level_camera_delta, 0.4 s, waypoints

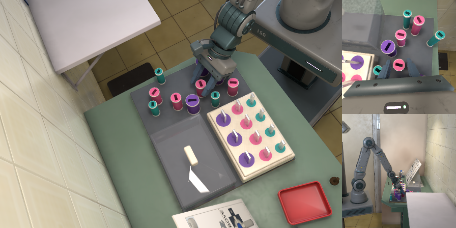R -24 810 448, -44 84 -32, -58 1 81, 41. Camera 874, -12 91 41, 99 13 0

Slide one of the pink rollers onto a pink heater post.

R500497500500500500460
